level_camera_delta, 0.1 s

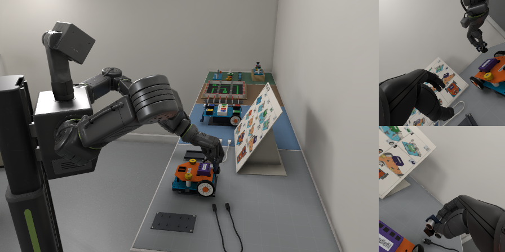R 80 501 911, 28 96 -6, 94 -28 -19, 3, tips 13 31 104, 20 47 105, 6 45 105, -9 36 47, -18 36 43. L -39 499 1181, 54 83 -16, -79 56 23, 44, tips 12 -11 104, 20 -67 105, 6 -68 106, -8 -34 56, -18 -33 50. Base. Camera 645, -1 38 92, 100 1 0

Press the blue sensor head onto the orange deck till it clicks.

R445491543501493511497t502520492i498490496m499490495r500500500l500500500 L500500500500500500499t500500500i500501500m500500500r500500500l500500499 B500500500
